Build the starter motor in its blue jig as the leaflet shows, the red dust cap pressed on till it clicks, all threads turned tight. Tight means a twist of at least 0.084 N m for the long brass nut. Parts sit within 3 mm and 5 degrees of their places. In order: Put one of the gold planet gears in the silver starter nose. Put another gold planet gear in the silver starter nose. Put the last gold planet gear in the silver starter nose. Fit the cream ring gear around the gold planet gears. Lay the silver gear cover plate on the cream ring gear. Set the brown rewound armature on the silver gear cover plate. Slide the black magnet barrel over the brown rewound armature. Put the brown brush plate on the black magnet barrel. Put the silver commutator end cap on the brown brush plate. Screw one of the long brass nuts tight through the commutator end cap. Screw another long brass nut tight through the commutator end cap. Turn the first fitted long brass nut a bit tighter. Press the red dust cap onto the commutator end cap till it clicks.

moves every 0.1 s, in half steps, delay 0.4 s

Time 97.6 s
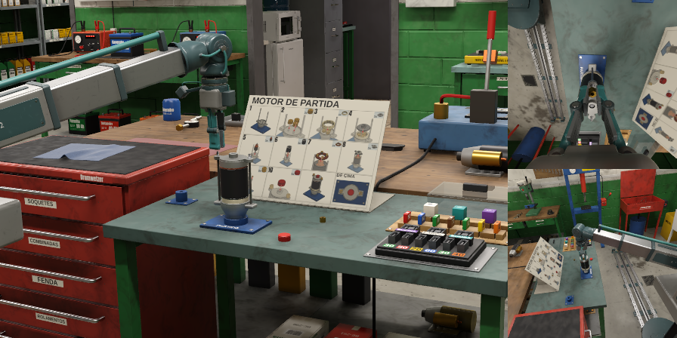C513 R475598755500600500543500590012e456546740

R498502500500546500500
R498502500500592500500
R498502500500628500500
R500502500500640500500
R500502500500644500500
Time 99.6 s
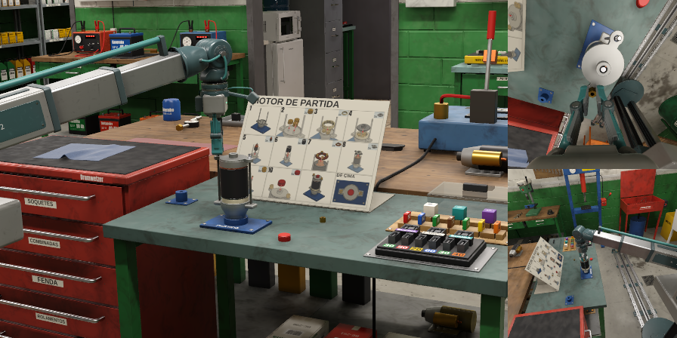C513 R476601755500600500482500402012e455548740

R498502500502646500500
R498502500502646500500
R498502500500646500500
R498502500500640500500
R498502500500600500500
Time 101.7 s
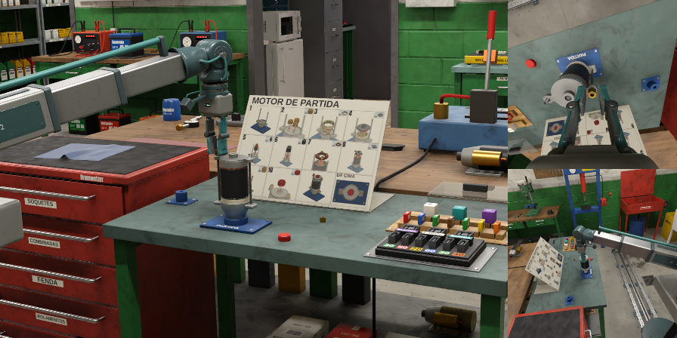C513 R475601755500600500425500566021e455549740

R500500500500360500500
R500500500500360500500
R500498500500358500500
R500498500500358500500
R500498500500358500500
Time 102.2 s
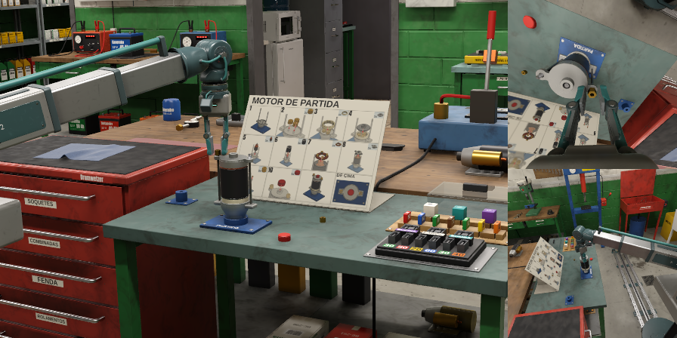C513 R475601755500600500401500513021e455549740

R500500500500360500500
R500500500500360500500
R500500500500358500500
R500500500500358500500
R500500500500358500500
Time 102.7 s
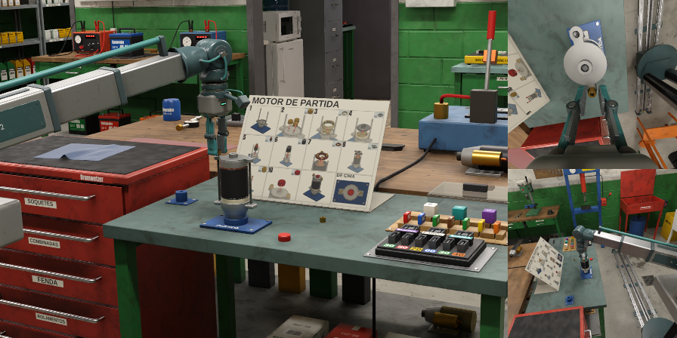C513 R475601755500600500444500417021e455548740

R500500500500358500500
R500500500500358500500
R500500500500358500500
R500500500500360500500
R500500500500360498500
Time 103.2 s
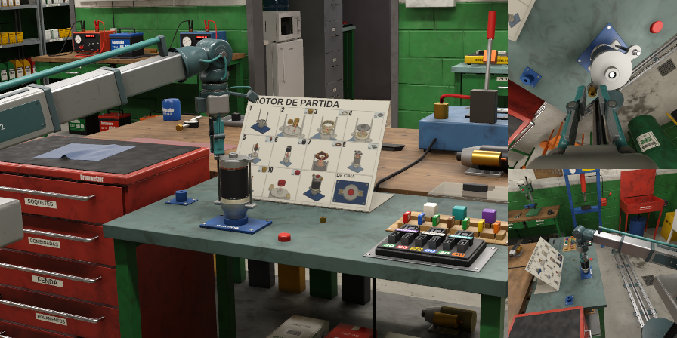C513 R475601755500600500539500408021e456548740

R500500500500360498500
R500498500500358500500
R500498500500358500500
R500500500500358500500
R500500500500358500500
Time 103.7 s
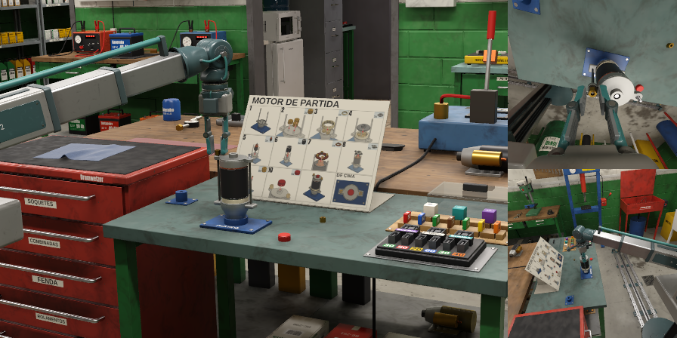C513 R475601755500600500599500484021e456548740

R500500500500358500500
R500500500500382500500
R500500500500426500500
hold
hold
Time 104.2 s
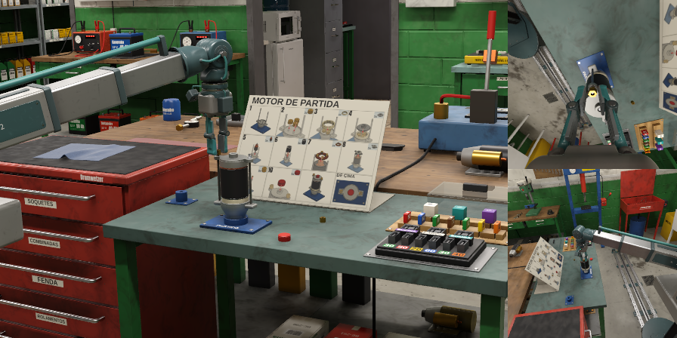C513 R475601755500600500573500568021e456548740

hold
hold
R500500500500500500479
hold
hold
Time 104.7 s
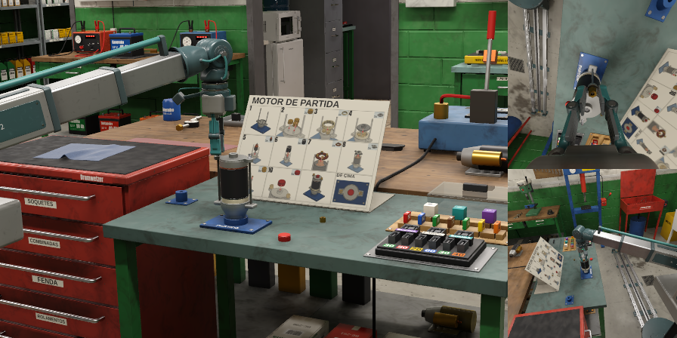C513 R475601755500600500520500598021e456548740

hold
hold
hold
R500500500500524500500
R500500500500566500500
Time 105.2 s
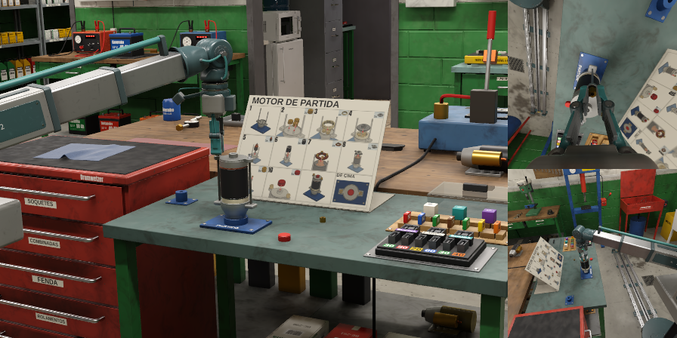C513 R475601755500600500519500598013e456548740

R500500500500606500500
R500500500500628500500
R500500500500638500500
R500500500500640500500
R500500500500642500500
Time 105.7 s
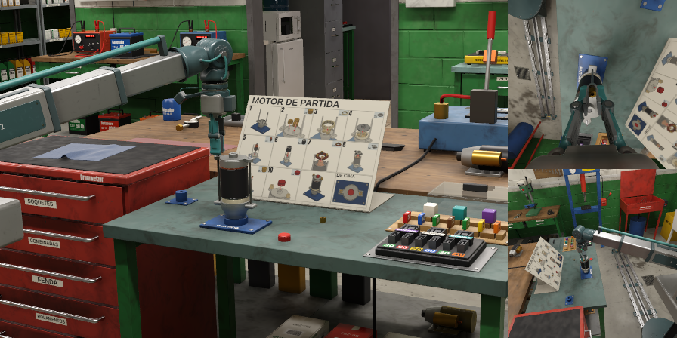C513 R475601755500600500539500592012e456548740

R500500500500642500500
R500500500500642500500
R500500500500640500500
R500500500500640500500
R498500500500642500500
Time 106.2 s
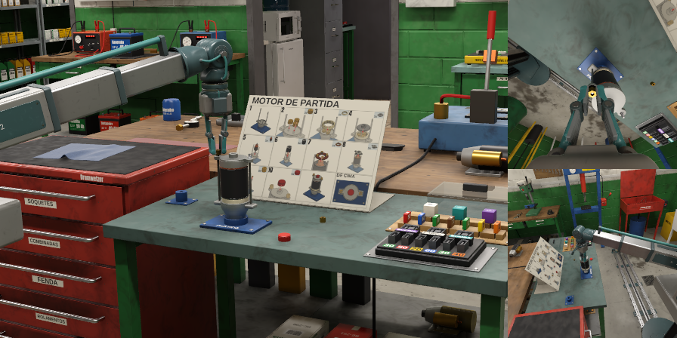C513 R475601755500600500598500519012e456548740

R498500500500642500500
R498500500500642500500
R498500500500642500500
R498500500500642500500
R498500500500642500500
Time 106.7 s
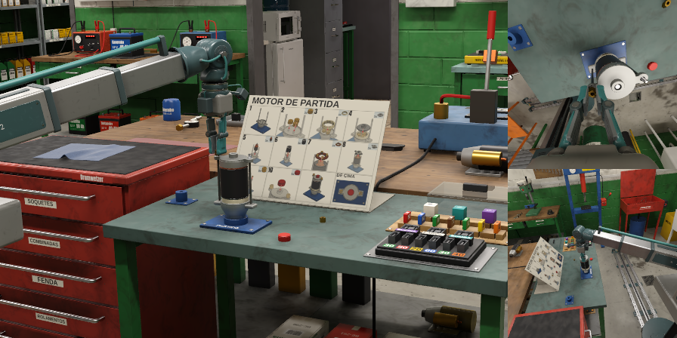C513 R476601755500600500576500435012e456548740

R498500500500640502500
R498500500500640502500
R498500500500642500500
R498500500500642500500
R498500500500642500500
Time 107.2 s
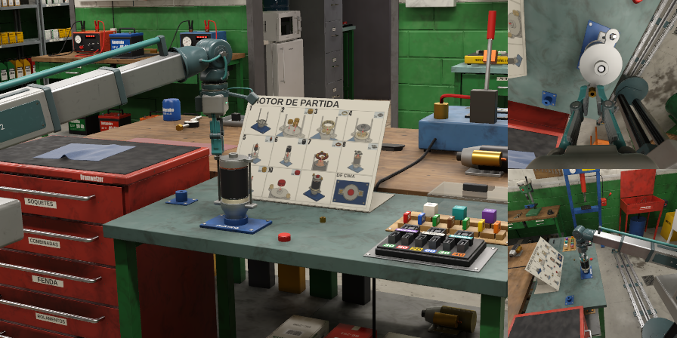C513 R476601755501600500485500401012e455548740

R498500500500642500500
R498500500500642500500
R498500500500642500500
R500500502500640500500
R500500500500616500500
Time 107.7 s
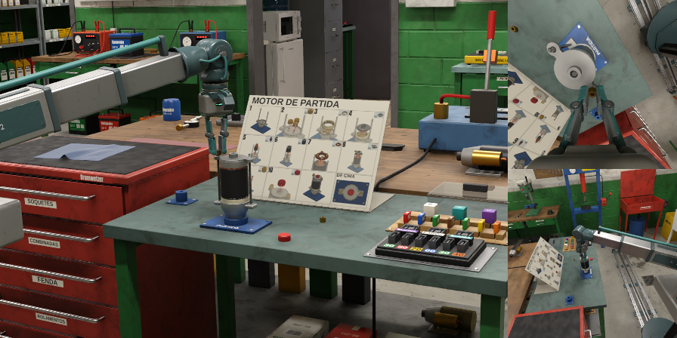C513 R476601755500600500405500469012e456548740

R500500500500574500500
hold
hold
hold
hold
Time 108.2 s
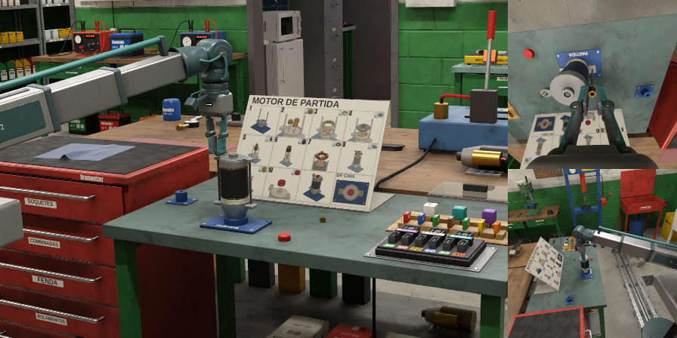C513 R475601755500600500419500558012e456548740

R500500500500500500510
R500500500500500500509
hold
hold
R500500500500494500500
R500500500500456500500
